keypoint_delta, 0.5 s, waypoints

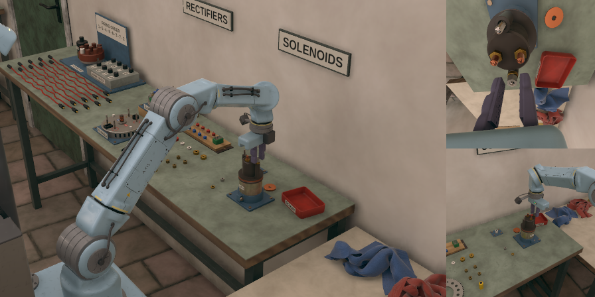R 103 915 1618, -1 100 -1, 72 1 69, 22. Camera 1080, 0 48 88, 100 1 0

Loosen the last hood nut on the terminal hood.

R503500489490501543510501458
